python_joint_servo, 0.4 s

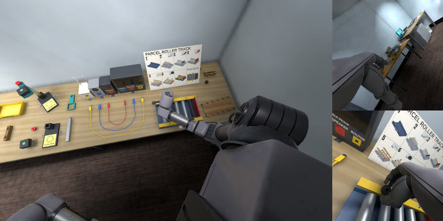R joints -5 8 86 -26 -66 69, 408 -413 79, -2 0 -100, 50 -87 -1, 33, tips 15 23 124, 23 71 126, 5 70 125, -11 41 62, -27 38 57. L joints 20 10 80 -54 -109 75, 436 495 296, -26 37 -89, 11 -91 -41, 96, tips 15 12 123, 26 -105 124, 5 -106 125, -16 -106 122, -40 -102 103. Torso joints 636. Base. Head -60 68. Camera 188 -49 924, 19 -32 -93, -87 -50 0
right.servo_j([-0.085, 0.142, 1.503, -0.459, -1.150, 1.213])
right.gripper.move(0.033)
right.move_thumb(0.015, 0.023, 0.124)
right.move_index(0.023, 0.071, 0.126)
right.move_middle(0.005, 0.070, 0.125)
right.move_ring(-0.011, 0.041, 0.062)
right.move_little(-0.027, 0.038, 0.057)
left.servo_j([0.350, 0.176, 1.394, -0.949, -1.899, 1.317])
left.gripper.move(0.096)
left.move_thumb(0.015, 0.012, 0.123)
left.move_index(0.026, -0.105, 0.124)
left.move_middle(0.005, -0.106, 0.125)
left.move_ring(-0.016, -0.106, 0.122)
left.move_little(-0.040, -0.102, 0.103)
torso.move(0.636)
base.move(0.000, 0.000, 0.000)
head.move(-1.047, 1.186)

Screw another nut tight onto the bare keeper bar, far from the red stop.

right.servo_j([-0.224, 0.382, 1.654, 0.250, -0.798, 0.215])
right.move_thumb(0.015, 0.022, 0.124)
right.move_index(0.022, 0.071, 0.126)
right.move_ring(-0.012, 0.040, 0.065)
right.move_little(-0.027, 0.037, 0.059)
left.servo_j([0.351, 0.176, 1.393, -0.950, -1.898, 1.318])
